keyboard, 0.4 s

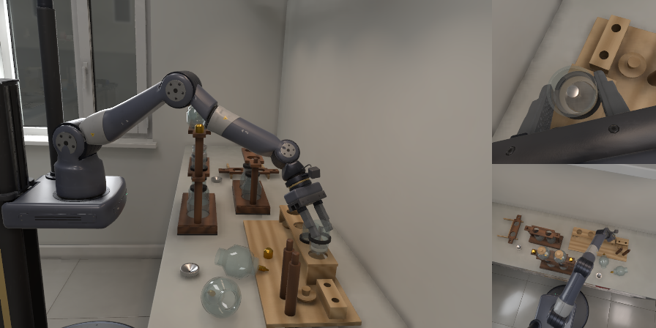R 221 429 898, 45 77 -46, -71 0 -70, 49. Base. Camera 1399, 2 28 96, 100 -5 0

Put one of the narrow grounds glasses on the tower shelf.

> a8 r57 w36 q1 j1 x8
